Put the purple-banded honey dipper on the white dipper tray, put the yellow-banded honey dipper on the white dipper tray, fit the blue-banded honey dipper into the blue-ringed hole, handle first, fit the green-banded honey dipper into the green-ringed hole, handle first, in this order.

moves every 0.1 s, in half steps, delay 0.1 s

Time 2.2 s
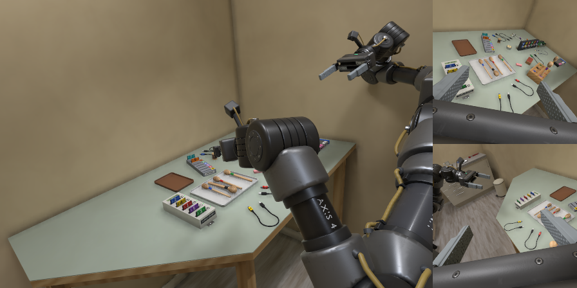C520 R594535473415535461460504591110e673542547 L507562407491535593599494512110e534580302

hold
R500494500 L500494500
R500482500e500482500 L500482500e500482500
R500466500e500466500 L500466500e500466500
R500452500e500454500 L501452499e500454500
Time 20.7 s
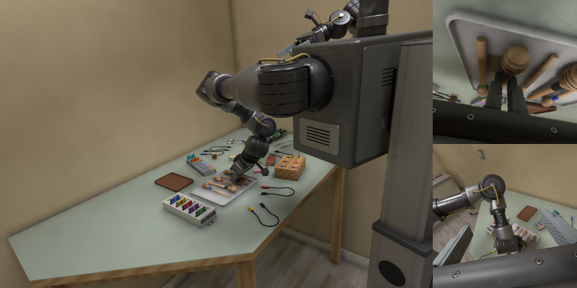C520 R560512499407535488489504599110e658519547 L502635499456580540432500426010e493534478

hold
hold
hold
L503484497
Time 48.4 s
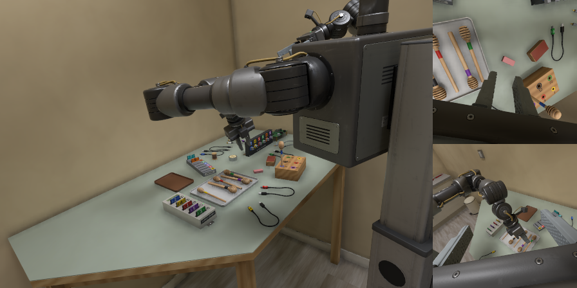C520 R560512499407535488489504599110e658519547 L518601505520591536590468531027e455534446

L465522510467480496500e517476525
L471528507469480497500e522480534
L476534505469480497500e526484536
L481538503468480499500e533484543
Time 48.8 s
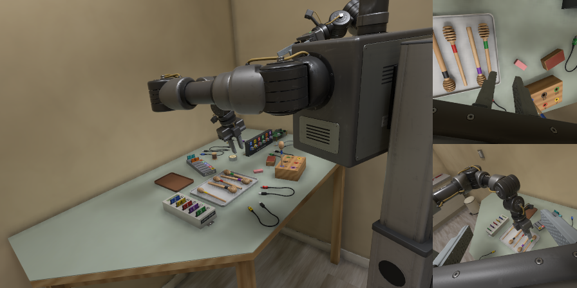C520 R560513499407535488489504599110e658519547 L510606507520597516583474550027e458529450

L485546500467480500500e540492547
L490552498469480501500e542508548
L495556496471480502500e545514547
L499552493472482503500e546514543
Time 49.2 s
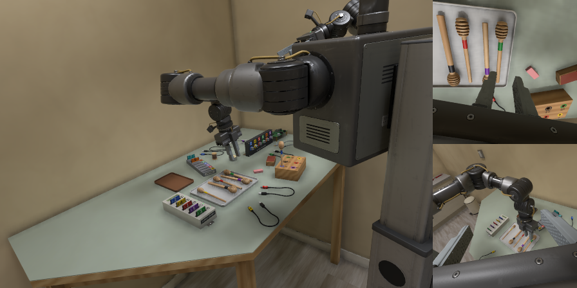C520 R560512499407535488489504599110e658519547 L507615507520598497574487566027e465528459

L500542496479486504500e542512534
L502524496488492503500
L501510498
hold
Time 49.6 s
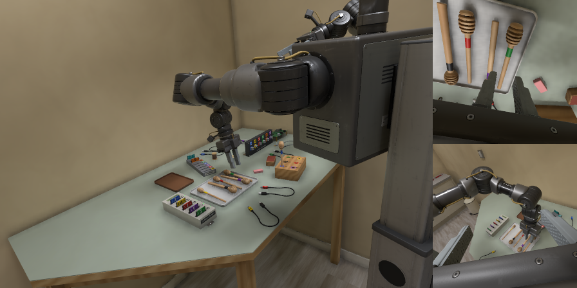C520 R560512499407535488489504599110e658519547 L507624507519597483567500574027e474531466

hold
hold
L500524500498500499500
L500544500498500499497
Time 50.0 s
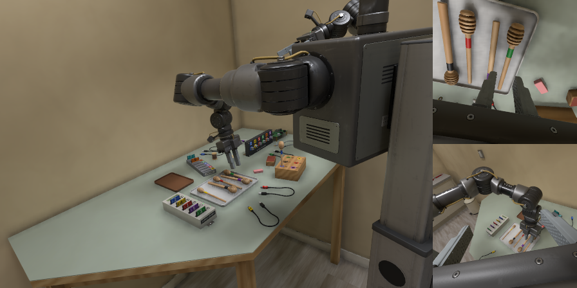C520 R560512499407535488489504599110e658519547 L507624507519597483567500574027e474532467

L500548500
L499538502
L500532500502500501496
L501528498
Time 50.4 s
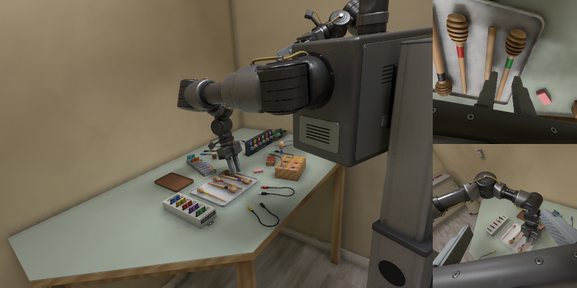C520 R560512499407535488489504599110e658519547 L507633507519597482567500574022e476537468

L500518500
hold
hold
L501498498500500500478
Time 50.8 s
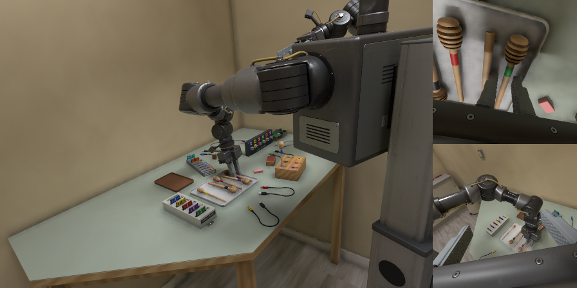C520 R560512499407535488489504599110e658519547 L507636507519597483567500574023e477539468

hold
L500500500
hold
hold
